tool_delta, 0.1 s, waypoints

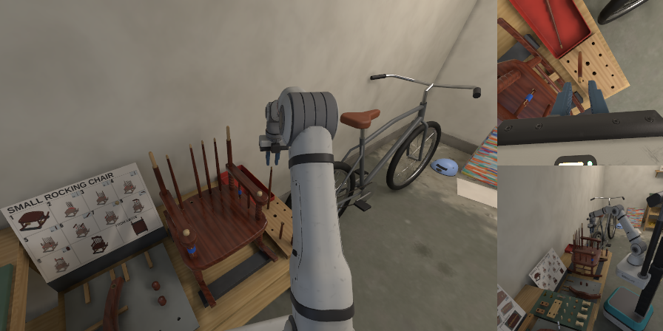R 97 573 714, 0 100 0, 100 0 9, 25. Base. Camera 907, 0 64 77, 100 0 0

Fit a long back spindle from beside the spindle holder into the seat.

R501500508500500500500 B499500500
